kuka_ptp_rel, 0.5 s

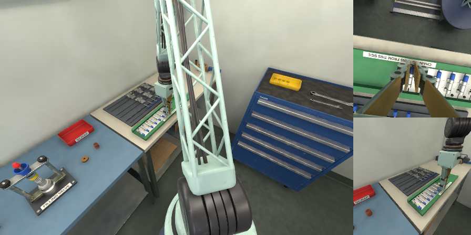R joints 42 38 120 0 21 -44, 514 -436 43, 0 0 -100, -4 100 0, 10. Torso joints 153. Camera 27 143 726, 42 -58 -70, -81 -58 0

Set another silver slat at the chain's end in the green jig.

PTP_REL {A1 -0.12, A2 0.09, A3 -0.18, A4 -0.52, A5 0.28, A6 0.80}
GRIP(23.5)
